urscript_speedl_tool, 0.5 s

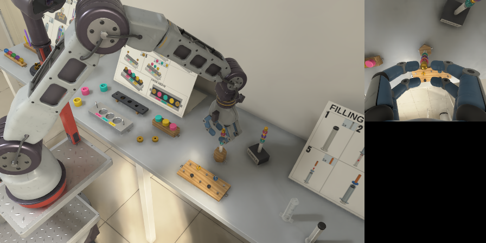R 145 757 697, 0 100 1, 69 0 -73, 19, tips 18 -18 131, 18 18 131, -18 18 130, -18 -17 130. Camera 1697, 1 71 71, 100 -2 0

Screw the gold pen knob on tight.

speedl(in_tool([0.019, 0.031, 0.000, 0.00, 0.00, -2.08]), a=5)
rq_move(216)
set_thumb([0.000, 0.000, 0.000])
set_index([0.000, 0.000, 0.000])
set_middle([0.000, 0.000, 0.000])
set_ring([0.000, 0.000, 0.000])
